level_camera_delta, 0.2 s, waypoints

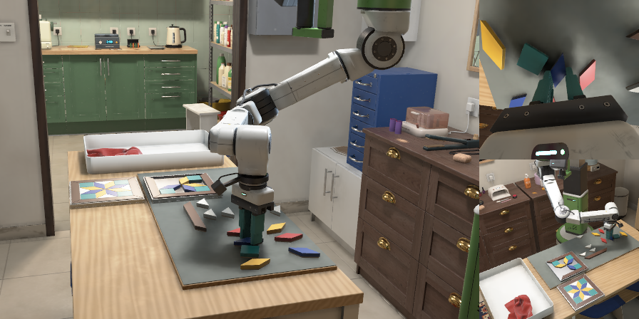R 39 532 1183, 0 100 0, -64 0 77, 27. Base. Camera 565, 1 28 96, 100 -2 0

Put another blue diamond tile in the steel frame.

R500488501500500500496 B500500500
